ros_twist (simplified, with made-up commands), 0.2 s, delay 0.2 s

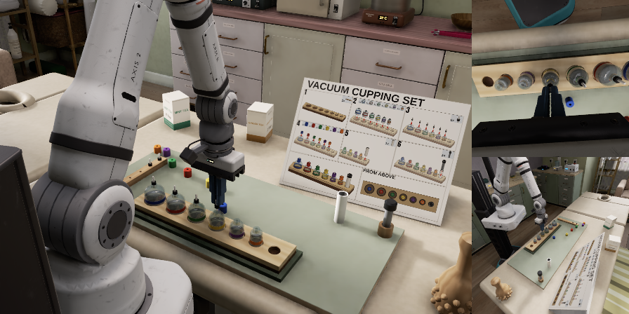R 432 -94 121, 0 0 -100, 36 93 0, 3. Base. Camera -394 -309 698, 86 18 -48, 21 -98 1

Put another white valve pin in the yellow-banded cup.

twist: {linear: {x: 0.002, y: 0.001, z: -0.019}, angular: {x: 0.00, y: 0.00, z: 0.00}}
gripper: {position: 0.000}
cmd_vel: {linear: {x: 0.000, y: 0.000}, angular: {z: 0.00}}
